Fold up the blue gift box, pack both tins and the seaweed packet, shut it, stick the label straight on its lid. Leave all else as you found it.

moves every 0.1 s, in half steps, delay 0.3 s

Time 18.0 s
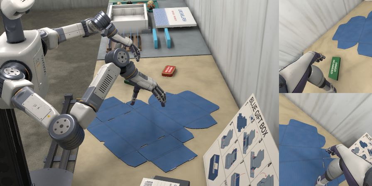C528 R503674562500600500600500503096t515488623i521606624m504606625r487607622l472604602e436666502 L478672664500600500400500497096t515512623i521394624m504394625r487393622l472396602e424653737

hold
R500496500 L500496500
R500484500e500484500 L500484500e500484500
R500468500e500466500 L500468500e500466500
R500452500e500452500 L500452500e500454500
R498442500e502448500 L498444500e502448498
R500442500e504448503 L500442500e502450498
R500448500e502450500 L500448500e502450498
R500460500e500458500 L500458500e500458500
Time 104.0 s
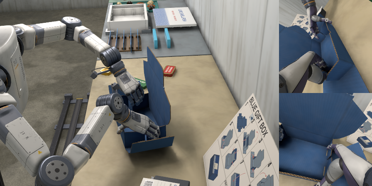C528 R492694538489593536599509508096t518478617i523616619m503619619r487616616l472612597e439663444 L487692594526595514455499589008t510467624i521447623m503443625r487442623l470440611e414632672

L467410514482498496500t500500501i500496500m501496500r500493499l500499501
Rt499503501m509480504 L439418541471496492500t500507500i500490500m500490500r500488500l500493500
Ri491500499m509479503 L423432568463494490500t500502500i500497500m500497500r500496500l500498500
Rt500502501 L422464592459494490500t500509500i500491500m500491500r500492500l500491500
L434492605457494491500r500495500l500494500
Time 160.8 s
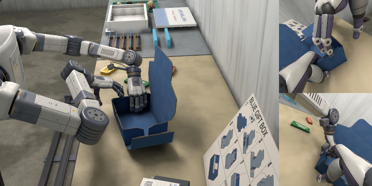C528 R463685592521597509589477540076t515502624i521592626m504593626r488593622l473594608e458658500 L486703598491599492477506597004t514462623i521444625m504444624r488444621l473442608e416651663

R531406431507486497500t500506500i500491500m500495498r500495500l500491501e523452417 L499498516500504500500
R540404414507482493500t500505500i500496500r500495500l500493501 L503498527500508500500
R547408410508478491500t500505501i500496500m500495500r500495500 L505500538500510500500
R554410407508478489500t500503500i500499500m500499500r500496500 L505502544500510500500
R557412403510478490500t500509500i500495500m500498500r500497500 L503500546500510500500
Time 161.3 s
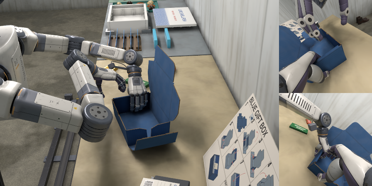C528 R466672585516598509587481545065t515507624i521587626m504588626r488588622l473587609e462651492 L486702600491599491478506597004t515462623i521443625m504444624r488444621l473442608e416651664

R559416402510480490500t500502500i500498500 L503498544500510500500
R563422401510480490500t500509499i500494499m500495499e456460366 L503500544500510500500
R565428401510480490500t500497500i500501500m500498500e447462379 L504502542500510500500
R570432398510480490500 L505504538500508500500
R570440396510480490500 L503504525500506500500t502477490
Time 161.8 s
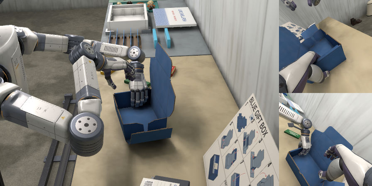C528 R480649562522595520575470559051t515516624i521580626m504583626r488582622l473584609e459641460 L487702610490599492487506599004t515462623i521443625m504444624r488445621l473442608e416650664

R573450392510478490500 L502506513
R576462387510478490500
R577484385508480489500 L500506502
R572514388508480489500
R557550401510478490500
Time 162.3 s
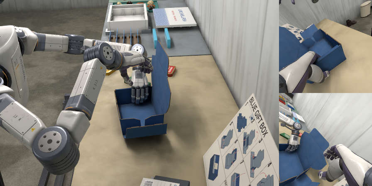C528 R496633537525591532561459568053t515513624i521581626m504581625r488582622l473584609e444634434 L488703617490599492493507600004t515462623i521443625m504444624r488445621l473442608e417650664

R535586417510478490500
R510614443508478489500
R489632465508480489500
R472638486509478487500
R461636500509478487500e455564501
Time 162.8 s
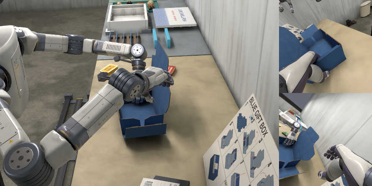C528 R511639511526585545544448573053t515513624i521581626m504581625r488582622l473584609e431638423 L488703617490599492493507600004t515462623i521443625m504444624r488445621l473442608e417650664

R456632507508478489500e460566508
R452626513508480491500e462568515
R461600512508484491500e470560518 Lt502478491i498516493
R473564511505490495500
R489530506
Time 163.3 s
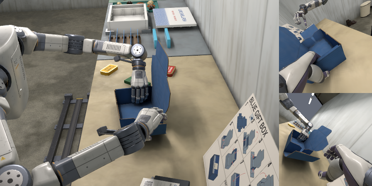C528 R503674508525578557524438575053t515513624i521581626m504581625r488582622l473584609e417657422 L488703617490599492493507600004t515462623i521443625m504444624r488445621l473442608e417650664

R495512503
hold
hold
hold
R510508512498502500500i500499500 L500508500
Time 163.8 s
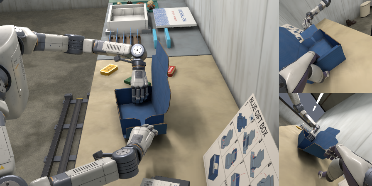C528 R498686510524576561517435574053t515513624i521581626m504581625r488582622l473584609e414662424 L488703617490599493493507600004t515462623i518443625m504444623r488445621l473442608e417650664

R519518526498504500500 L500510500
R527528546498506500500 L500512500
R527530559502506500500i500501500 L500514502
R517526569509500498500i500501500
R506516573515492495500
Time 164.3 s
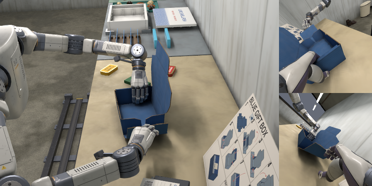C528 R500687512524576560518436574053t515513624i521581626m504581625r488582622l473584609e416664426 L488703617490599493493507600004t515462623i518443625m504444623r488445621l473442608e417650664

R497506573520484494500e521544557
R496498571519478496500 Lt501478490m501507497
R499492567515472497500
R501486566513470498500
R502482560506472499500
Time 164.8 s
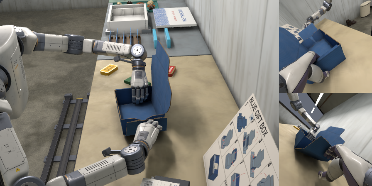C528 R503692528524570567514429569053t515513624i521581626m504581625r488582622l473584609e421674438 L488703617490599492493507600003t515462623i518443625m504444623r488445621l473442608e417650664

R502482558502474500500i501500500
R505478554495474505500
R508478553489476512500
R510482551482478517500
R510490549478482520500i500502500e561456539
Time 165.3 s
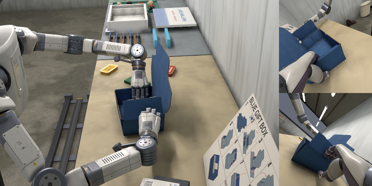C528 R502688545506563577496423564052t515513624i521580625m504581625r488582622l473584609e435676455 L488703617490599492493507600003t515462623i518443625m505444623r488445621l473442608e417650664

R510496549470488518500
R506502548460492514500
R501508543456494507500m499502500
R501510537453494501500i500499500 Lt501478491m500506497
R500514531452494496500
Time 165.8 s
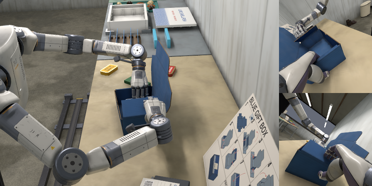C528 R503684557485576564496435576053t515513624i521582625m505580625r488582622l473584609e449665464 L488703617490599492493507600003t515462623i518443625m505444623r488445621l473442608e417650664

R499514524450494494500
R498518518450494494500
R499522514453494492500r500496500l500496500e531448539
R500526512457494491500t500507499i499497499m500499500r500495500l500495500e525456538
R500528508463494490500t500509499i499496499m500498500e518466534
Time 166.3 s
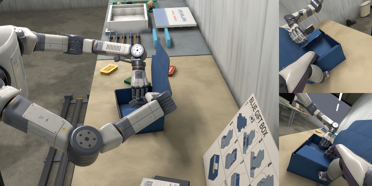C528 R503687563482593532492466594055t515512624i521581625m504582625r488582622l473584609e457655470 L488703617490599492493507600004t514462623i518443625m505444623r488445621l473442608e417650664

R498528502476496489500i500497500r500499500l500498500
R496524497490496488500t500509499i500497500m500498500r500499500l500498500
R495522495501496486500t500510499i500496500m500497500l500498500
R495520493503496486500t501510499i500495500m500496500r500498500l500497500
R495520493505498487500t501511499i500495500
